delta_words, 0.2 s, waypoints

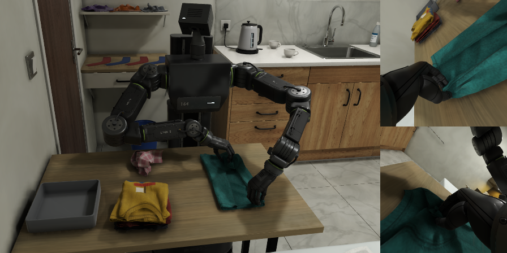R 163 699 1205, 29 96 0, 96 -29 0, 17, tips 13 23 105, 17 53 105, 3 53 105, -10 52 102, -23 54 92. L 252 707 949, 14 99 4, 94 -14 31, 17, tips 12 -23 105, 17 -52 105, 3 -54 106, -11 -52 102, -23 -53 92. Base. Camera 1489, 1 42 91, 100 -2 0

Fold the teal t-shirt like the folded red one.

R left 5 near 1 ccw 1 tipleft 6 open 6t500496500i500506500m500506500r500507500l500507500 L left 3 tipnear 1 tipleft 4 open 6t501504500i501493501m500495500r500493500l500493500 B500500500
